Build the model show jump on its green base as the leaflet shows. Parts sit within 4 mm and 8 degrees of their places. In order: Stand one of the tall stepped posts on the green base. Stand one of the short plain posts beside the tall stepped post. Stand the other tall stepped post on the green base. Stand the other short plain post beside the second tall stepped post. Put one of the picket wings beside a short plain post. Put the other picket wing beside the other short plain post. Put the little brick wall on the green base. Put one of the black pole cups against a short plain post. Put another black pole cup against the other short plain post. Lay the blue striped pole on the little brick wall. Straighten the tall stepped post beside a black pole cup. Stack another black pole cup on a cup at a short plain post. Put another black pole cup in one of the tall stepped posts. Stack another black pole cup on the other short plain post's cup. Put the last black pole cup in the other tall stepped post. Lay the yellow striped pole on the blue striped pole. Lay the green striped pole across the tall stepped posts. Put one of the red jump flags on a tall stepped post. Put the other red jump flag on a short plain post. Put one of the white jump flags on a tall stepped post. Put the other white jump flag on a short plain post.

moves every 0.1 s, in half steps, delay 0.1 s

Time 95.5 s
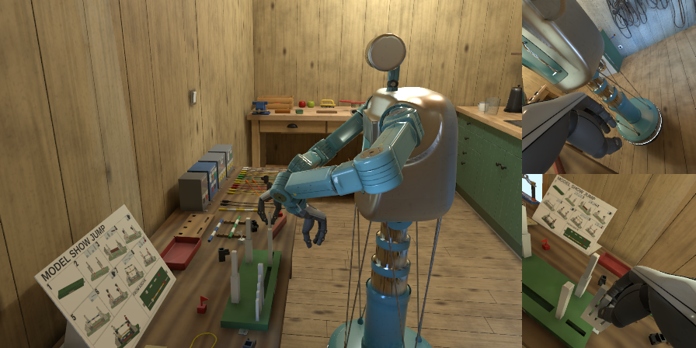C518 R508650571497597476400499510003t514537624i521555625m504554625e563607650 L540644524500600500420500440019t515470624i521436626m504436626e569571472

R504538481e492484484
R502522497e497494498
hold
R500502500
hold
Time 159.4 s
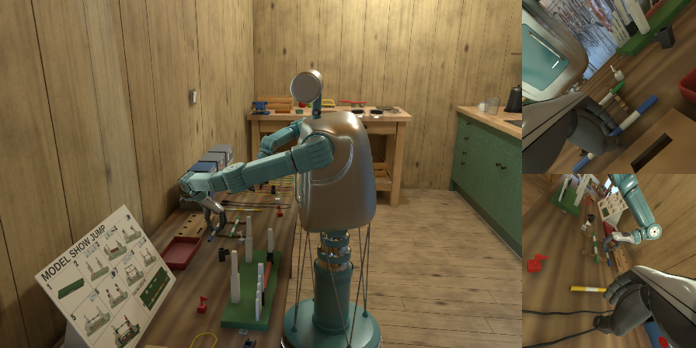C518 R493662698500600500429500430034t516522624i521571625m504571625e552604774 L451682629500600500401500516011t515467625i521441625m504441625e478615593

Lt500498499i500501499m500500499
L500504500t500494498i500503499m500501499
Lt501490496i500505497m500502498
L500504500t501489497i499507498m500503499
Lt501489497m500504499
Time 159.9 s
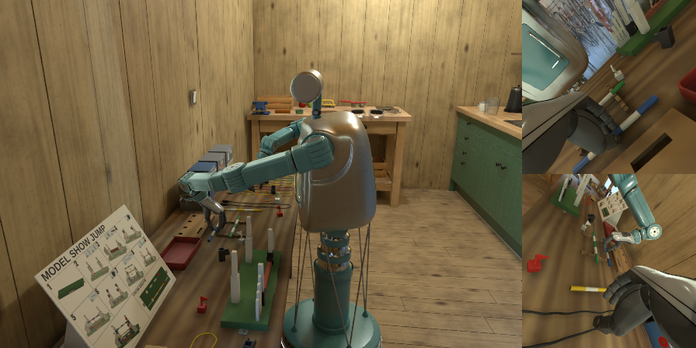C518 R493662698500600500429500430034t516522624i521571625m504571625e552604774 L451682629500600500401500516007t515465624i521443625m504442625e478615593

L501506498
hold
hold
L500506500
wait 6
L500502500
L500492500
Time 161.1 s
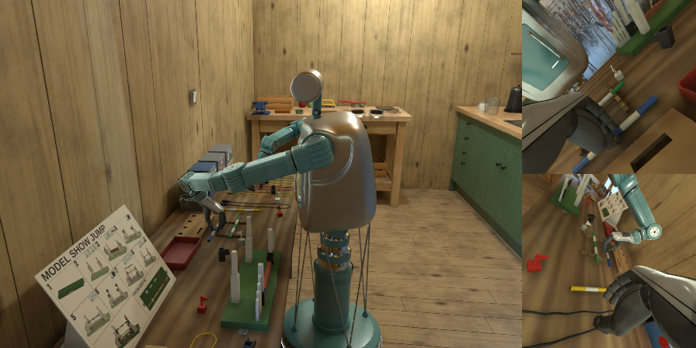C518 R494662698500600500429500430034t516522624i521571625m504571625e552604774 L451682629500600500401500516007t515465624i521443626m504443625e478615594

L503478500
L508466503
L514460508
L530450517e490474470
L542440524e487460468
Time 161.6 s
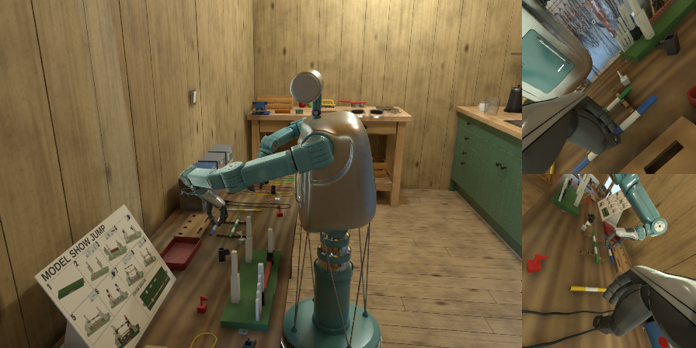C518 R493662698500600500429500430034t516522624i521571625m504571625e552604774 L454674630500600500401500516007t515464624i520443626m504443625e477613590

L548438526500500500500e487458473
L547442525e490468483
L536456519e494478491
L523470512e497482498
L511486506e498488499
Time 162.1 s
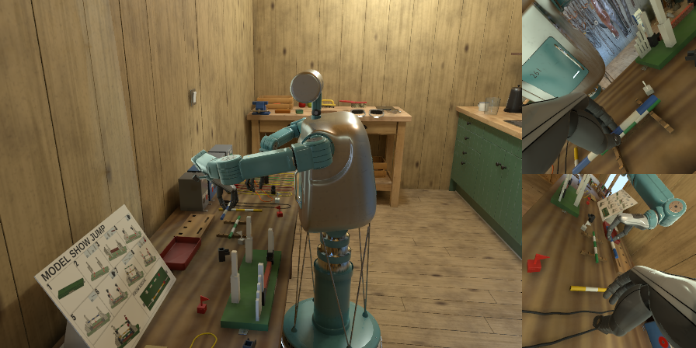C518 R493662698500600500429500430034t516522624i521571625m504571625e552604774 L464660636500600500401500516007t515464624i520443626m504443625e474604584

L503496502
hold
hold
R500498500
R500490500e504498498 L502490501t500490497i500507497m501504498e506510502
R500478500e508492496 L502476501e514512505
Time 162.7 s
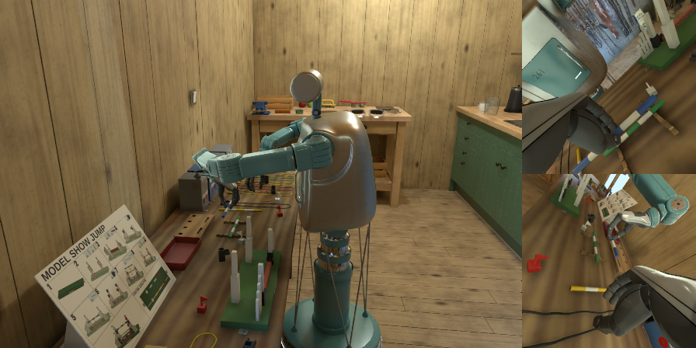C518 R493662698500600500429500430034t516522624i521571625m504571625e552604774 L465659636500600500401500516007t515464624i520443626m504443625e474603583

R503464500e511480496 L501462498e521500508
R503452500e512470494 L501452498e522488511
R500446500e511466496 L502446501e520478513
R500450500e509468494 L500450500e516470512
R500456500e509470494 L500456500e514460508
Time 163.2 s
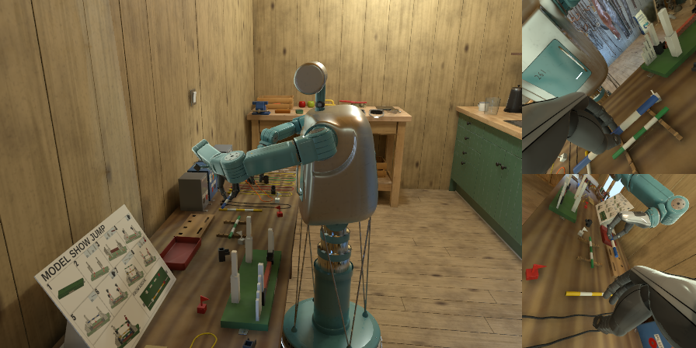C518 R494651698499600500429500430034t516522624i521571625m504571625e555598772 L466648636500600500401500516007t515465624i521443625m504443625e479602586

R500460500e509470494 L500460500e511454508
R500462500e506468495 L500462500e511454508
R500460500e506468495 L500460500e511454508
R498460499e506468495 L500460500e511452508
R500458500e508470493 L500458500e511450508
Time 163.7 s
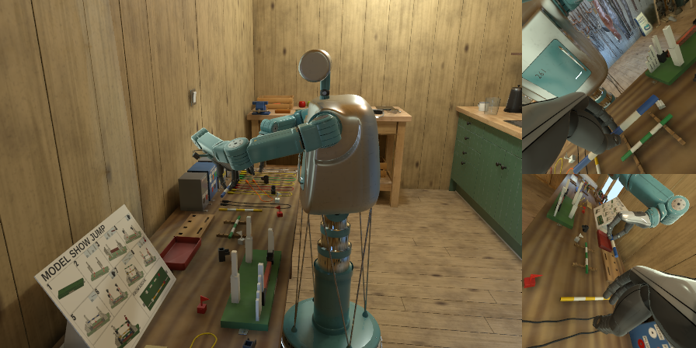C518 R494640698500600500429500430034t516522624i521571625m504571625e557590771 L465637636500600500401500516007t515465624i521443625m504443625e482590588

R500462500e508472493 L500464500e511450508
R499474502e508476493 L499474502e510456510
R499488502e506490495 L499488502e507476508
Re504504495
hold
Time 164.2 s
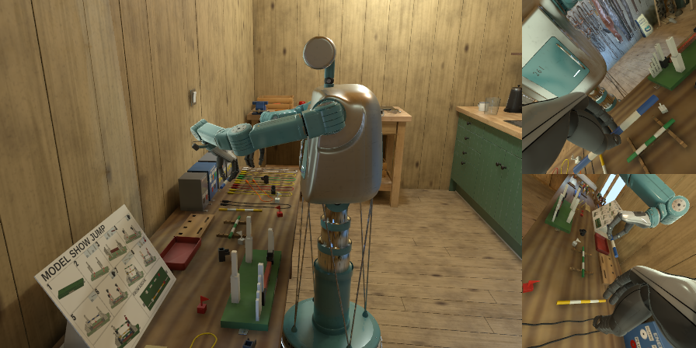C518 R494632698500600500429500430034t516522624i521571625m504571625e558584769 L465629636500600500401500516007t515465624i521443625m504443625e484579590

R498498499
hold
hold
B499503500
B498510500
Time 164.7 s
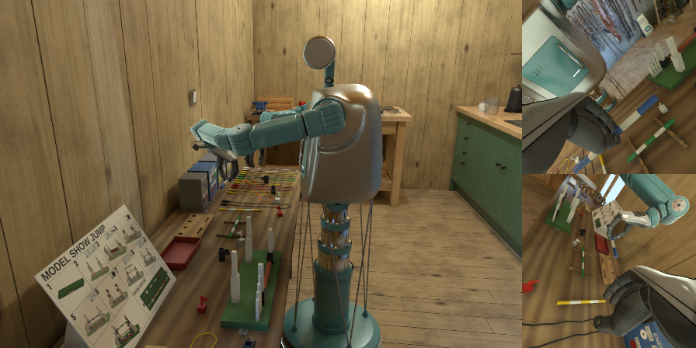C518 R493632698500600500429500430034t516522624i521571625m504571625e559585769 L465629637500600500401500516007t515465624i521443625m504443625e484579590

B496518500
B494526500
B492533501
B490541501
B488547501
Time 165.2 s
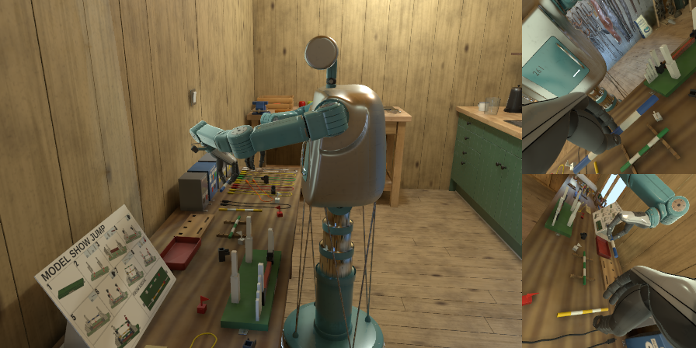C518 R494632687500600500429500430034t516522624i521571625m504571625e559584758 L466629625500600500401500516007t515465624i521443625m504443625e485579579

B487552500
B486557500
B485561501
B485565501
L500500497 B484567501
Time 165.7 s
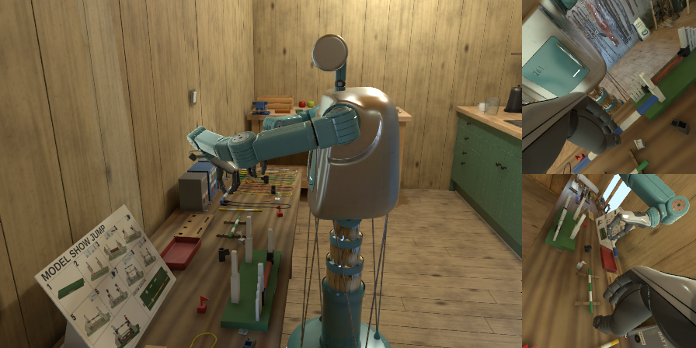C518 R497632657500600500429500430034t516522624i521571625m504571625e562584728 L469629595500600500401500515007t515465624i521443625m504443625e489579549

B484568501
B483568501
B484567500
B484566500
Lt501490497i500506498 B485564501
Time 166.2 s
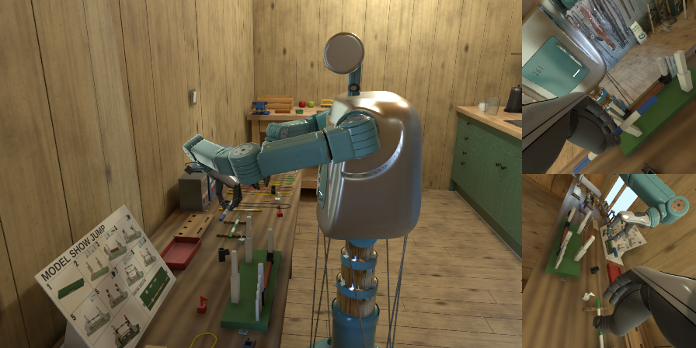C518 R501632618500600500429500430034t516522624i521571625m504571625e565584689 L473629556500600500401500515007t515465624i521443625m504443625e492579510

B485560501
B486555501
B488550501
B490544501
B491538500
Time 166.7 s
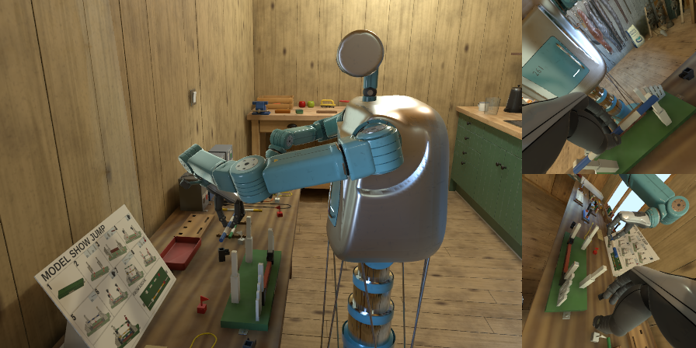C518 R504632585500600501429500429034t516522624i521571625m504571625e568584657 L476629523500600500401500515007t515465624i521443625m504443625e496579477

B492531500
B494523500
B497515500
B499507500
hold
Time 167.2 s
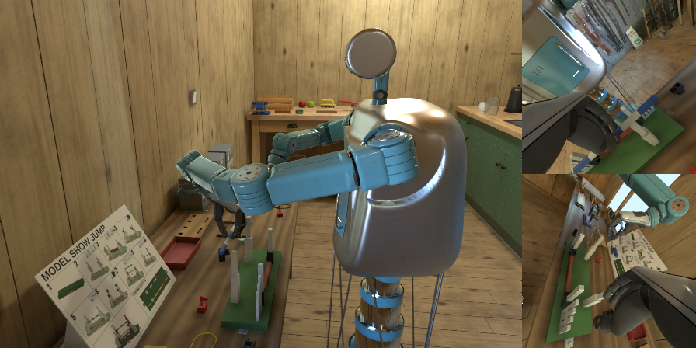C518 R505632569500600501429500429034t516522624i521571625m504571625e570584641 L478629507500600500401500515007t515465624i521443625m504443625e497579461

hold
hold
hold
L512492507e498494496
L527482520e495484494
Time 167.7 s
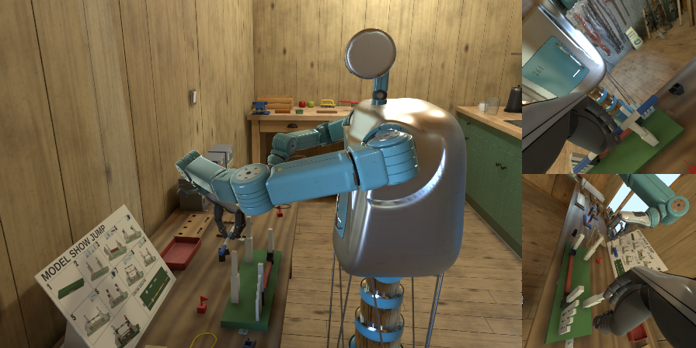C518 R505632569500600500429500429034t516522624i521571625m504571625e570584641 L478629507500600500401500515007t515465624i521443625m504443625e497579461

L546470532e492470494
L560464540e494470498
L573464549e497482508
L579478554e501498518
L573514549e506516522
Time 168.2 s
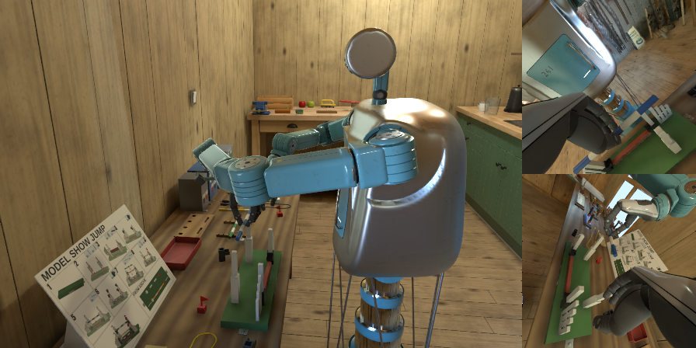C518 R505632569500600500429500429034t516522624i521571625m504571625e570584640 L491622516499600500401499515007t515465624i521443625m504443625e496573461

L560550540
L537582525
L516598512500502500500
L505606504t502490497
L502604501
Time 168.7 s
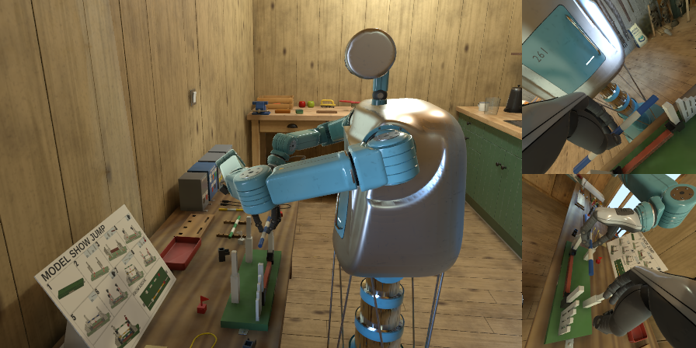C518 R505632569500600500429500429034t516522624i521571625m504571625e570584640 L503636525500600499401500515007t515465624i521443625m504443625e499582466

L500598500e519538514
L498588499e520532517
L498568499e518526516
L500546500e513518512
L500522500
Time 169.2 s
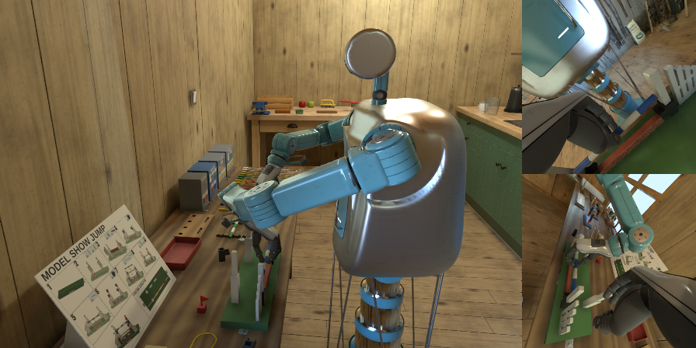C518 R505632569500600500429500429034t516522624i521571625m504571625e570584640 L504660525500600499401500515007t516465625i521443625m504443625e504593471

hold
hold
hold
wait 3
L499498502
hold
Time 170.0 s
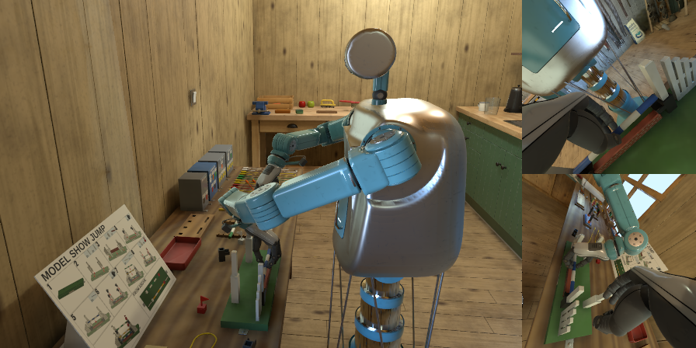C518 R505632569500600500429500429034t516522624i521571625m504571625e570584640 L504663525500600500401500516007t516465625i521443625m504443625e505594471

hold
hold
L503504500
L504508498503502500500
L504510498
L501508498
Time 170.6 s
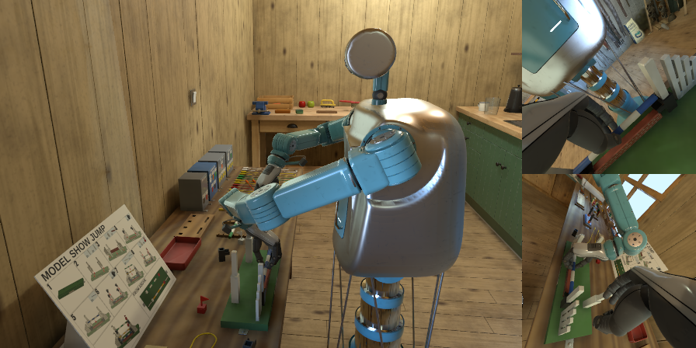C518 R505632569500600500429500429034t516522624i521571625m504571625e570584640 L504664525500600501401500516007t516465625i521443625m504443625e505594471

L500508500
L500508500
L500510500
L500512500
L502512501
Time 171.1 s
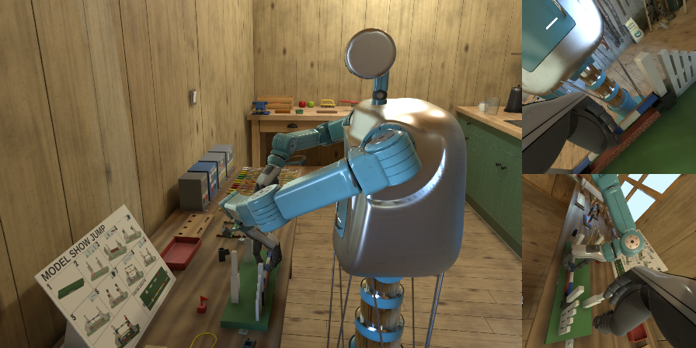C518 R505632569500600500429500429034t516522624i521571625m504571625e570584640 L504666525500600501401500516007t516465625i521443625m504443625e506595472

L502512501
L500512500
L498510499
L500506500t500490496
hold
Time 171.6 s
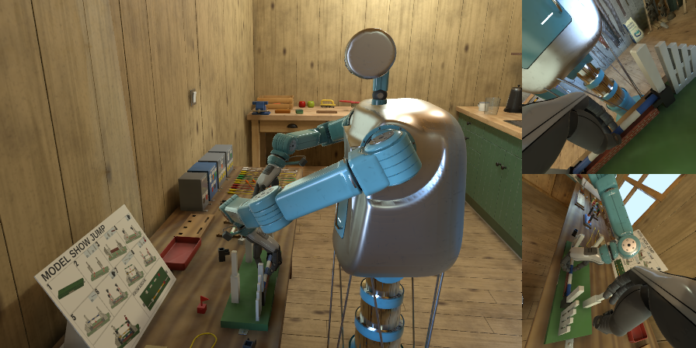C518 R505632569500600500429500429034t516522624i521571625m504571625e570584640 L504669525500600501401500516007t516465625i521443625m504443625e507596473

L500502500
hold
R500498500500498500500 Lt500493498i500504499m500503499
R500486500499490502500 Lt500498500i500501500m500501500
R499474502499482502500 Lt500501500i500499500m500499500
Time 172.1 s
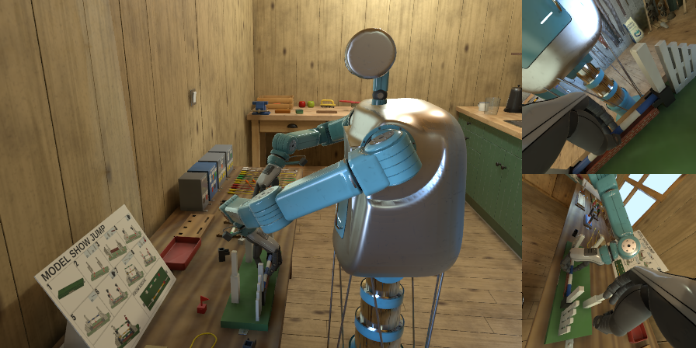C518 R505631569500600500430500428034t516522624i521571625m504571625e569584640 L504669525500600501401500516007t516465624i522443625m504443625e507596473

R499470502497480500500 Lt500501500i500499500m500498500
R500474500497482500500 Lt500502500i500498500m500498500
R500484500499488502500 L500500500t500502500i500497500m500497500
L500496500t500506500i500492500m500493500
L500486500t500506500m500492500
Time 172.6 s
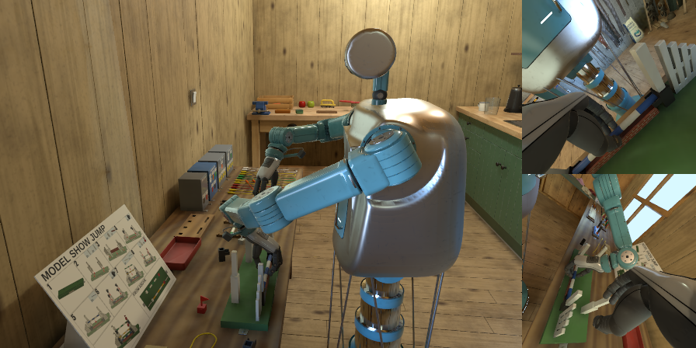C518 R505625569498600499441498419034t516522624i521571625m504571625e569582641 L504669525500600501401500516013t516468624i522440626m504440625e507596473

L500476500
L500464500
L500458500
L500462500
L500472500
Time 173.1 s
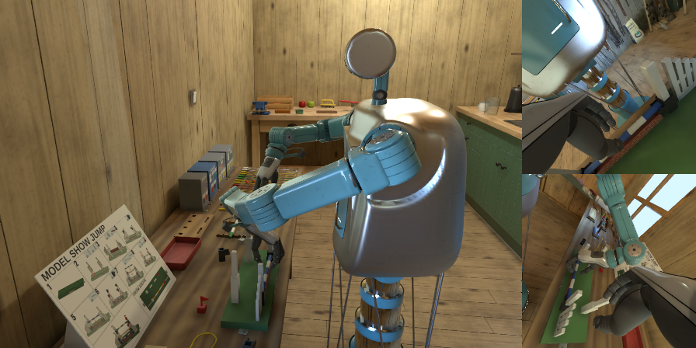C518 R505625569498600499441498419034t516522624i521571625m504571625e569582641 L504661525500600501401500516025t516473624i522433626m504433625e505594470

hold
L500496500
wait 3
Rt499496501i499506501m501495497
Rt499485502i497518502m501482485
Rt500474500i496525500m502476469
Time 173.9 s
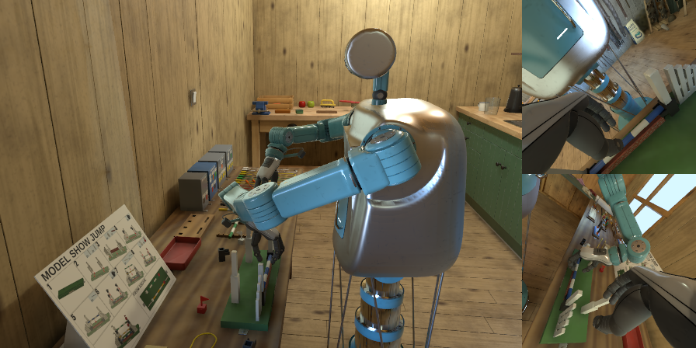C518 R505625569498600499441498419035t515521625i521572626m504570625e569582641 L504658525500600501401500516025t516473624i522433626m504433625e504593469

Rt500472498i495525498m502481460
Rt500479497i496518497m502490466
Rm501497480
hold
hold
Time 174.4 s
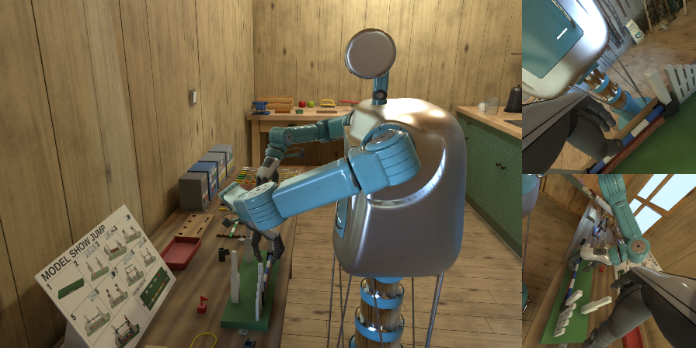C518 R505625569498600499441498419070t515489623i515604624m506544577e569582641 L504658525500600501401500516025t516473624i522433626m504433625e504593469

hold
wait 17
R492502494500492500500t500505502i500498501 L500484500500498500500
R481504488497482500500t500511501i500493501 L500464497500492500500e486482482
R470506483496474502500t500515501i500488501 L497442488500476500500e479474454
R464508481496470502500i500487500 L493426475500460500500e476474428
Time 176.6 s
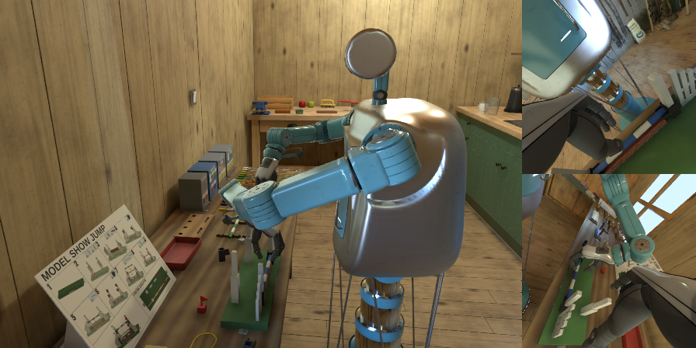C518 R503626568498600498446497416066t515491624i515601625m506544575e566583640 L504655525500600501401500514025t516473624i522433626m504433625e503591468

R463508480497468500500i500489500 L489420452500448500500e480476396
R463510480497466500500t500504499i500489500 L485426426498442499500e490476373
R464512478496466502500t500508499i500488500 L480450406500440497500e505482359
R466516479496468502500t500511500i500488500 L478472396501440498500
R472520484497478500500t500510500i500489500 L478488389501440498500
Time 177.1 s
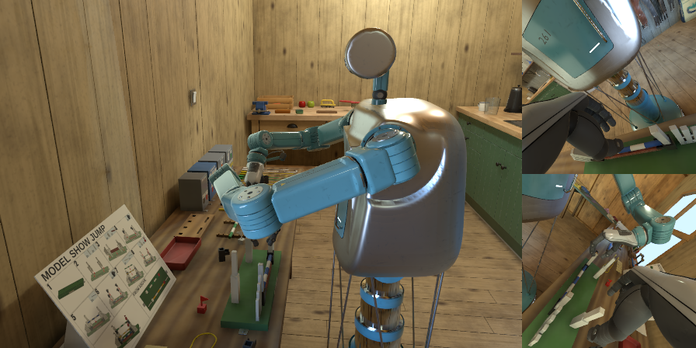C518 R494628563499600494473493404041t515506625i515582625m506544575e554589633 L501637510499600500405499468026t516473624i522433626m504433625e500585439

R481520488500490500500t500511500i500495500 L476496388498440499500
R490514493500496500500t500509500i500496500 L476500388498440499500
Rt500500499i500496500m500500499 L476500388498440499500e572476386
Rt501504499i501490498m500500498 L476504388500440497500e578470396
Rt500503500i500499500m499500500 L477510391501442498500
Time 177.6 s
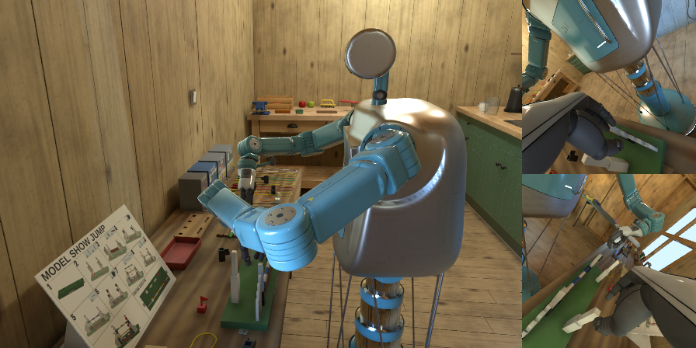C518 R489632560499600492484492402022t515520624i515571626m507544575e548592628 L495635480499600500436500423026t516473624i522433626m504433625e514581405

Rt500505500i500496499m499500500 L480526406500446500500
Rt500500501i500505501m500500501 L483538425499454502500
Rt500501500i500503500 L489540454498472499500
L496534479498488499500
R499500502t500501500 L499522494500496500500
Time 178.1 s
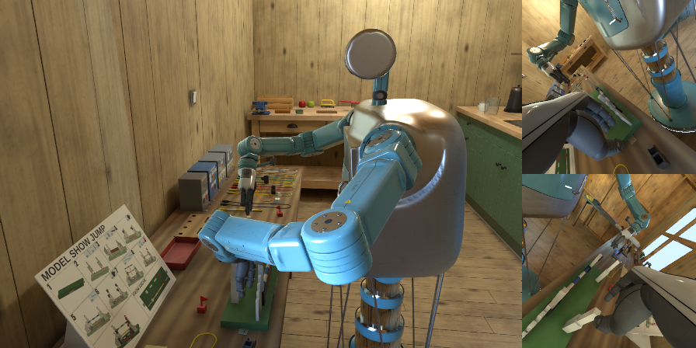C518 R489632560499600492484492402019t515523624i516569625m506543574e548592628 L490642458500600500475500403026t516473624i522433626m504433625e531577389

hold
hold
hold
R500518500499498502500t500502500i500499500
R502534501t500503500
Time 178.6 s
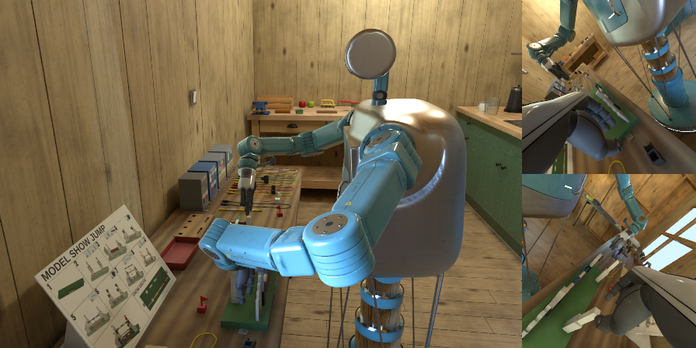C518 R489632560499600492484492402018t515523624i516570625m506543574e548592628 L490645457500600500476500403026t516473624i522433626m504433625e531578389

R502542501500498500500t500508498i500493499m500500498
R500536500t500501500i500501500m499500500
R500522500t500506499i500495499m500500499
R500508500t500497501i500502501m500500501
Ri499501501
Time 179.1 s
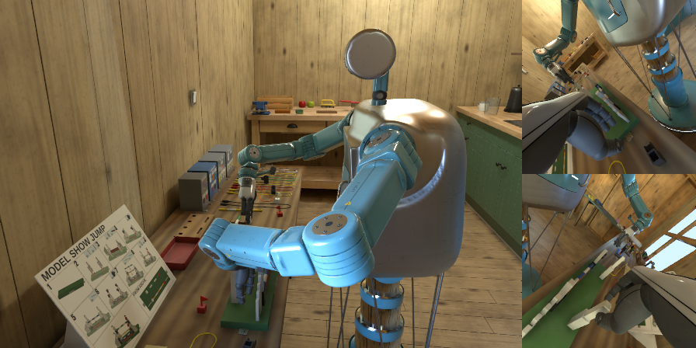C518 R489641560499600492485492401012t515528624i516567625m506543574e550595627 L490645458500600500476500403026t516473624i522433626m504433625e531578389

hold
Rt500502500i500498500
Rt500505500i500494500
hold
Rt500504500i500494500
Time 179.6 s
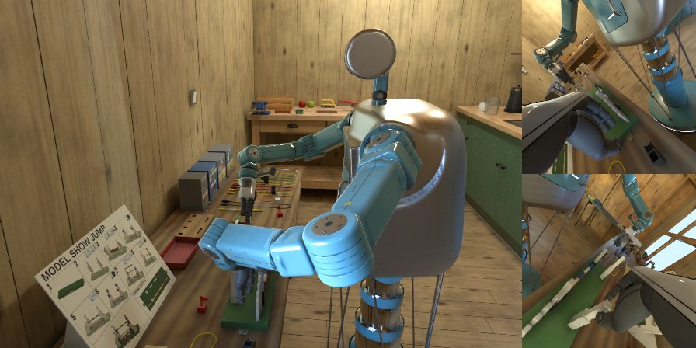C518 R489641560499600492485492401010t515530624i515565626m506543574e550596627 L490645458500600500476500403026t516473624i522433626m504433625e531578389

Rt500504500i501494500
Rt500504500i501494500
Rt500504500i501494500
Rt500501500i500497499
Rt500505498i501493497m500500499
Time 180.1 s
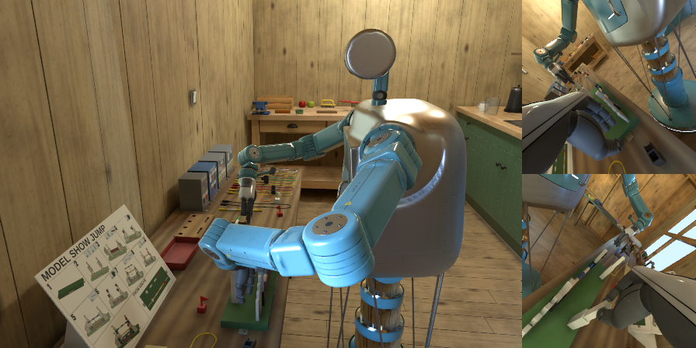C518 R489641560499600492485492401003t515533625i516559627m506543574e550595627 L490645458500600500476500403026t516473624i522433626m504433625e531578389

Rt500509497i501490496m500500497
R498500499t501511496i502489496
R499498492504500501500m500500497
R498498486510498500500t501510497m500500497
R496498482513498500500m500500497
R498498483510498500500m500500497
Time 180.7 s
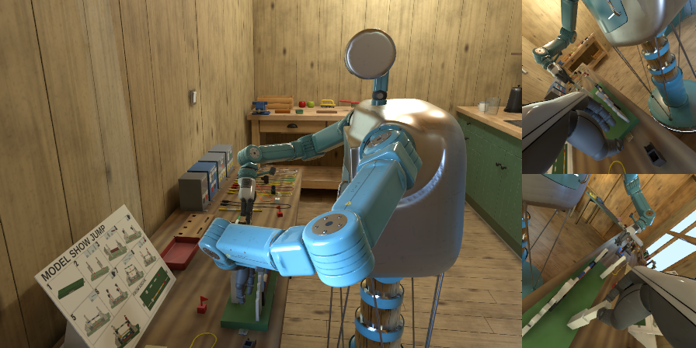C518 R489640559499600495486495401002t515534624i516558625m506544570e548595626 L490645458500600500476500403026t516473624i522433626m504433625e531578389

R497498490506500499500
Rm500500497
hold
hold
Rt501508498i501492498m500500498
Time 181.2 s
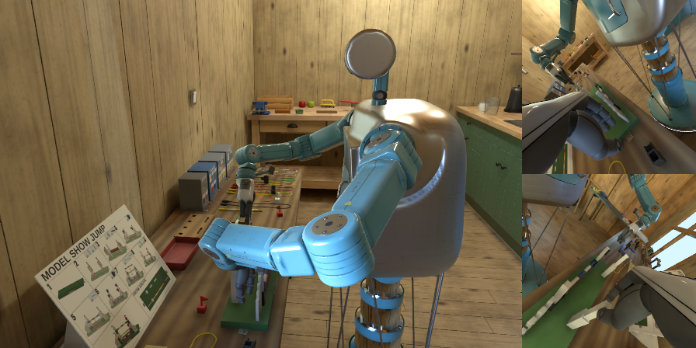C518 R489640557500600500486500401002t515534624i516558625m506544566e545595624 L490645458500600500476500403026t516473624i522433626m504433625e531578389

Rt500503499i500497499m500501500
R501500498t500499500i500501500m500500501
Rt500499500i500501500
Rt500498500i500502500
Rt500498500i500502500
Rt500494500i499507500m500500501
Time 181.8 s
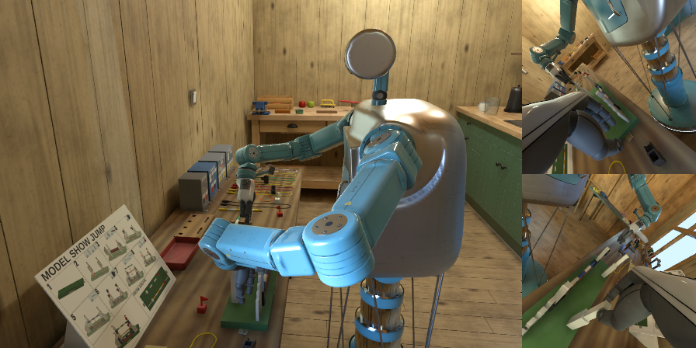C518 R489640556500600500486500401005t515532624i516560626m506544566e545595624 L490645458500600500476500403026t516473624i522433626m504433625e531578389

Rt500493500i499508500m500500502
Rt500495500m500500502
Rm500500502
Rm500500502
Rm500500502
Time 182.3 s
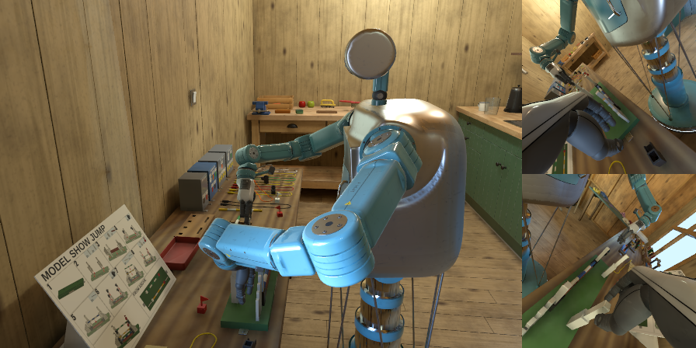C518 R489640556500600500486500401016t515525624i515568626m506544568e545595624 L490645458500600500476500403026t516473624i522433626m504433625e531578389

Rm500500502
Rm500500502
Rm500500502
Rm500500502
R502496501m500500502
R502486501m500500502
R499474502500498500500
R492464504500494503500
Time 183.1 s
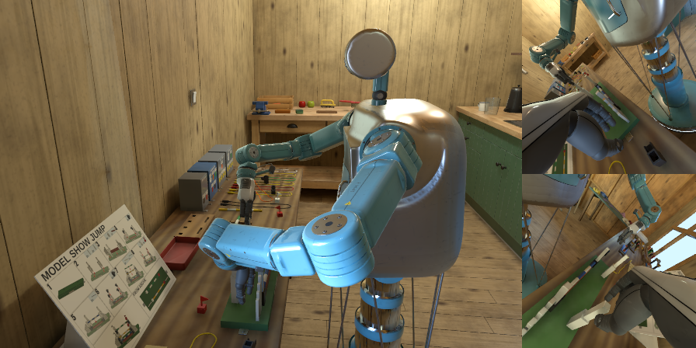C518 R489639557500600500486500401016t515525624i515569626m507543573e545595624 L490645458500600500476500403026t516473624i522433626m504433625e531578389

R487462508500490507500
R479478514500484513500
R469496522501478518500
R461508526501478516500
R457518528500484510500
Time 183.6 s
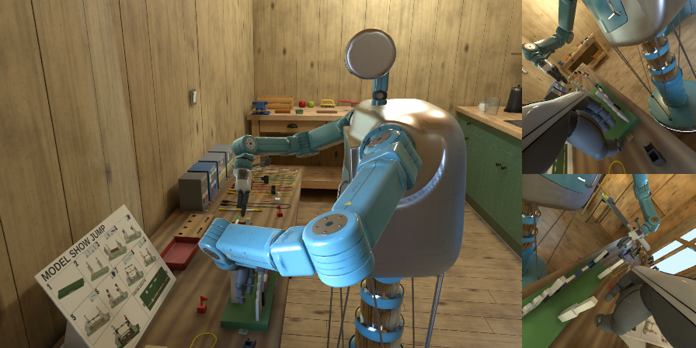C518 R484633560491600500498500400016t515525624i515569626m507543574e543592624 L490645458500600500476500403026t516473624i522433626m504433625e531578389

R458538526501492506500
R465554524
R478552516
R490538507
R497520500e501500498
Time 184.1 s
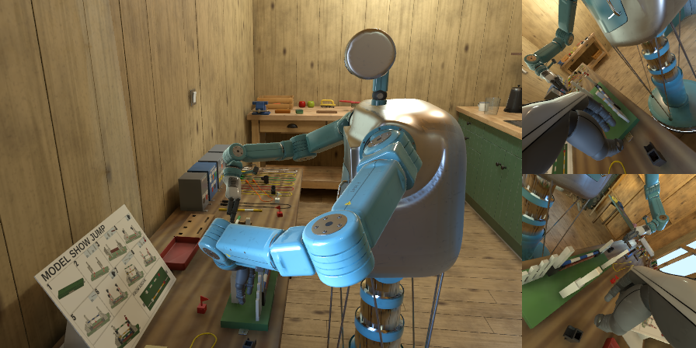C518 R474642566486599499506500400016t515525624i515569626m507543574e540595620 L490645458500600500476500403026t516473624i522433626m504433625e531578389

hold
L500500500
hold
hold
Rt500496501i500506501m499500505
Rt500485502i500518502m499502520
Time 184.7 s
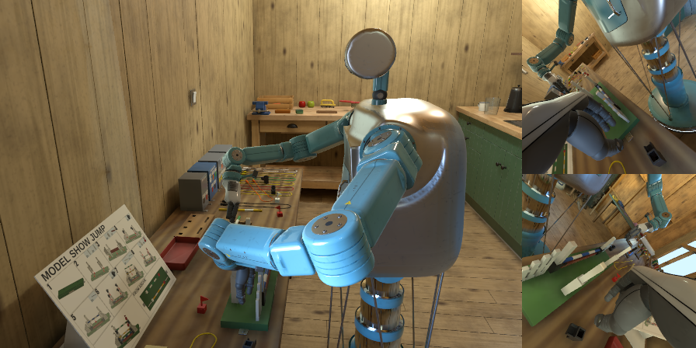C518 R474645566486599499505500400016t515525624i515569626m507543574e540595620 L490645458500600500476500403026t516473624i522433626m504433625e531578389

Rt500472501i503527500m497522542
Rt500469498i504526498m497555545
Rt500476497i505520497m499554530
Rm501541509
Rm501519500
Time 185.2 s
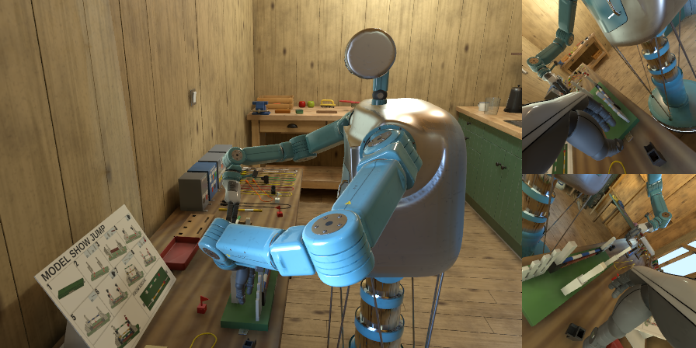C518 R474645566486599500505500400093t515490624i520603625m504594626e540595620 L490645458500600500476500403026t516473624i522433626m504433625e531578389

hold
hold
hold
hold
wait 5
R496512505498498503500t500511502i500491501m500495500
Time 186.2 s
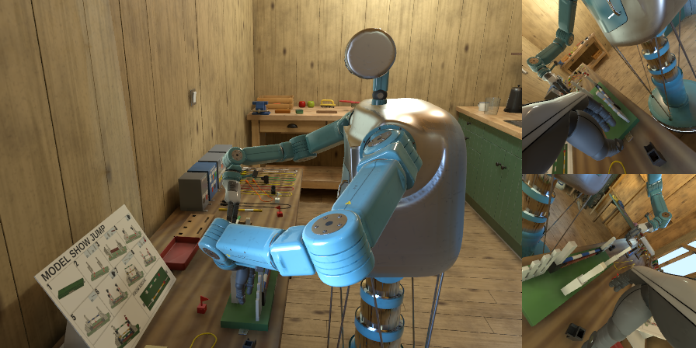C518 R474645566486599500505500400096t515488623i521605624m504606625e540595620 L490645458500600500476500403026t516473624i522433626m504433625e531578389

R491528508498494506500t500517502i500486501m500489500
R484548511498488509500t500516501i500486500m500488500
R480562513499484512500t500512500i500489500m500488500
R479570514498484513500t500510500i500488500m500488500
R480568513499486512500t500513500i500487500m500488500
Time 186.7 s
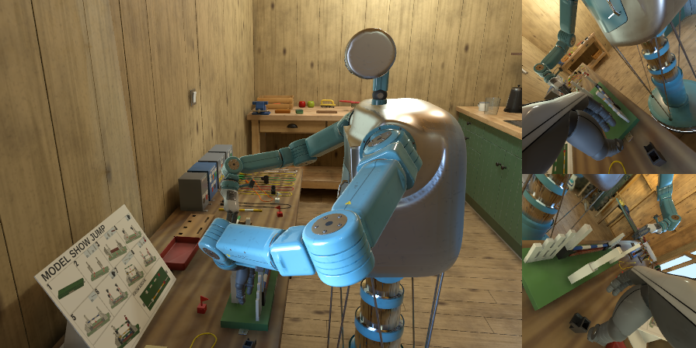C518 R470656568479598496515499401068t515506624i521588625m504592625e540598617 L490645458500600500476500403026t516473624i522433626m504433625e531578389

R487554510500490507500t500513500i500488500m500488500
R494536505t500510500i500495500m500488500
R498516503t500502500i500495500m500493500
R499506502502500501500t500502500m500495500
Ri500498500m500499500
